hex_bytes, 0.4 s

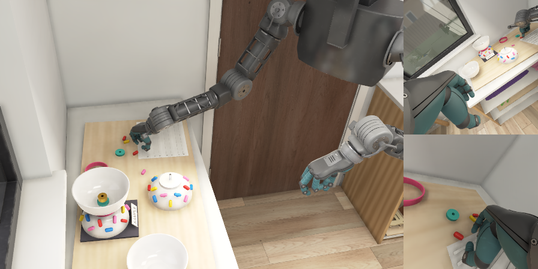R -195 1145 1320, -2 100 2, -73 -3 68, 11, tips 17 28 106, 18 66 107, 6 44 75, -10 40 67. L 360 870 852, 0 100 0, 98 0 20, 40, tips 15 -19 125, 23 -74 125, 6 -74 125, -10 -40 66. Base. Camera 1183, 3 63 78, 100 -4 0

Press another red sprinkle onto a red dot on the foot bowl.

8EA84D8E9818805805E1280080080080080080080080080080080080080080080080080080095D800800800800800800800800800800800800800800800
